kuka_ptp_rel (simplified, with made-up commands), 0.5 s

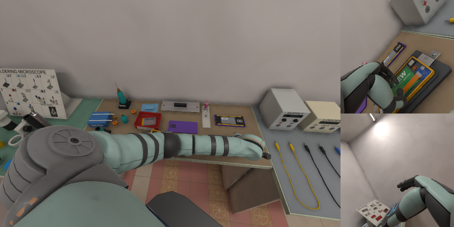R joints -35 14 -3 112 43 52 19, 297 -394 159, 100 5 8, 2 -93 36, 81, tips 13 -10 103, 18 89 104, 3 90 105. L joints 47 5 -52 69 33 -106 121, 516 15 35, 0 0 -100, -88 -48 0, 7, tips 15 -26 90, 15 -54 92, 5 -36 61. Torso joints 284. Base. Head 37 45. Camera 99 47 659, 50 42 -76, 60 -80 -5

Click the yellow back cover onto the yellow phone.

R: PTP_REL {A1 -0.08, A2 -0.01, A3 -0.02, A4 0.11, A5 -0.03, A6 0.02, A7 -0.02}
L: PTP_REL {A1 -1.64, A2 2.34, A3 1.59, A4 6.50, A5 1.47, A6 -3.31, A7 0.04}
L: GRIP(21.1)
L: SET_thumb({thumb_x -1.6, thumb_y 11.6, thumb_z 1.0})
L: SET_index({index_x -1.9, index_y -10.5, index_z -0.8})
L: SET_middle({middle_x 0.0, middle_y -0.9, middle_z 1.0})
